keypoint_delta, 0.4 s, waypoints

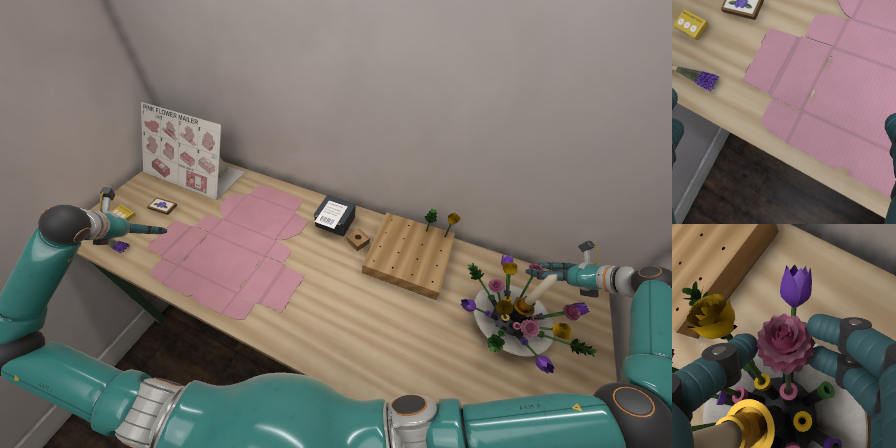R 532 721 435, -39 72 58, 92 27 29, 31, tips 0 -25 145, 12 23 146, -12 23 146. L -538 597 502, -18 77 62, 97 23 -1, 126, tips 0 75 145, 12 -74 147, -12 -74 147. Base. Camera 898, -1 76 64, 100 2 0

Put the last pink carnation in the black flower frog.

R501499500503502501495500498 L500500500 B500500500
